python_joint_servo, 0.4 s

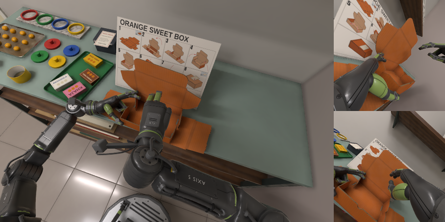R joints 96 3 -74 100 39 -87 72, 487 147 1053, 40 16 -90, 84 32 43, 27, tips 22 69 106, 23 109 121, 4 113 124, -9 38 59, -21 38 54. L joints 16 51 -7 83 138 -58 -6, 494 279 912, -6 -99 -12, -98 9 -20, 96, tips 15 0 125, 28 -143 96, 19 -129 118, -10 -37 59, -21 -38 54. Torso joints 311. Base. Camera 299 24 1510, 43 18 -89, 49 -87 6
right.servo_j([1.676, 0.045, -1.296, 1.752, 0.672, -1.519, 1.261])
right.gripper.move(0.027)
right.move_thumb(0.022, 0.069, 0.106)
right.move_index(0.023, 0.109, 0.121)
right.move_middle(0.004, 0.113, 0.124)
right.move_ring(-0.009, 0.038, 0.059)
right.move_little(-0.021, 0.038, 0.054)
left.servo_j([0.286, 0.886, -0.127, 1.457, 2.413, -1.015, -0.109])
left.gripper.move(0.096)
left.move_thumb(0.015, 0.000, 0.125)
left.move_index(0.028, -0.143, 0.096)
left.move_middle(0.019, -0.129, 0.118)
left.move_ring(-0.010, -0.037, 0.059)
left.move_little(-0.021, -0.038, 0.054)
torso.move(0.311)
base.move(0.000, 0.000, 0.000)

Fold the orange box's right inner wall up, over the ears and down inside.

right.servo_j([1.676, 0.044, -1.296, 1.749, 0.673, -1.518, 1.259])
right.gripper.move(0.044)
right.move_thumb(0.024, 0.075, 0.101)
right.move_index(0.025, 0.133, 0.108)
right.move_middle(0.004, 0.139, 0.112)
right.move_ring(-0.010, 0.038, 0.059)
left.servo_j([0.286, 0.893, -0.150, 1.448, 2.406, -1.010, -0.071])
left.move_thumb(0.015, -0.001, 0.125)
left.move_index(0.027, -0.143, 0.097)
left.move_middle(0.006, -0.127, 0.120)
left.move_ring(-0.010, -0.037, 0.058)
left.move_little(-0.021, -0.038, 0.055)
